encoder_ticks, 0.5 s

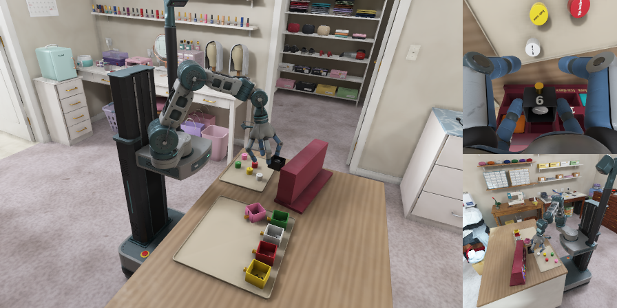R joints 72 -116 19 97 20 54 -7, 473 78 125, 24 -5 -97, 81 56 17, 78, tips 0 -48 158, 48 0 157, 0 49 158, -49 0 157. Torso joints 525. Base. Camera 765 -961 744, -35 79 -50, 90 43 5
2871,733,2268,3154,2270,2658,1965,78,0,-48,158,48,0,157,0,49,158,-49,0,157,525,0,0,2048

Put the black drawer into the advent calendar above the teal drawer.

2603,872,2395,2932,2392,2765,1989,63,0,-48,158,48,0,157,0,34,154,-34,0,154,525,0,0,2048
